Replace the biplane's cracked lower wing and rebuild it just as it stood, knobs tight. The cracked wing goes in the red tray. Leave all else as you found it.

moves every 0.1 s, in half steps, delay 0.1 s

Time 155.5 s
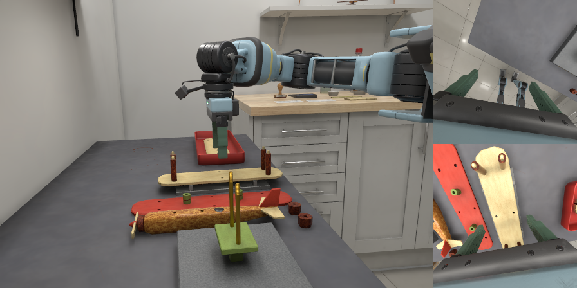C513 R501550447500600501488499599090e560504495 L555522292500600500464500593110e608479238

R501570502498498501500
R500546500
R500522500
hold
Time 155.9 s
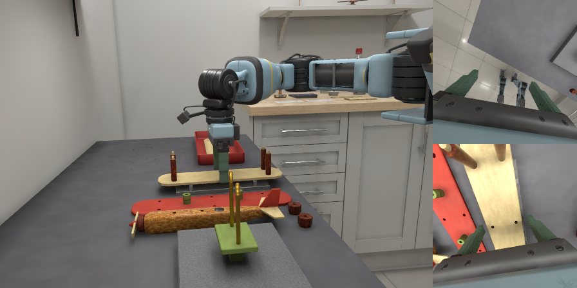C513 R502563447500600500487500599090e561506496 L555522292500600500464500593110e608479238

R500502500
R500500500500500500479
hold
hold
hold
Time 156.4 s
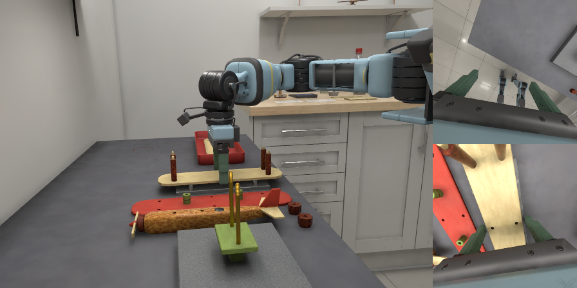C513 R502564448500600500487500599084e561506496 L555522292500600500464500593110e608479238

hold
hold
R500500500500500500494
hold
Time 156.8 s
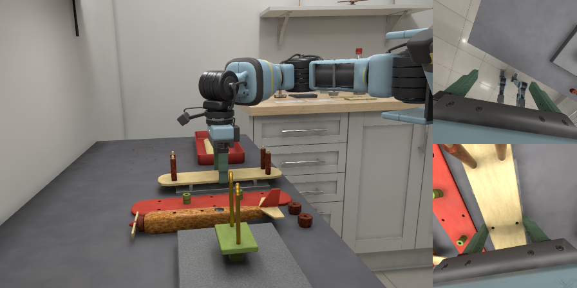C513 R502564448500600500487500599074e561506496 L555522292500600500464500593110e608479238

hold
R500484500
R500468500
R500456497
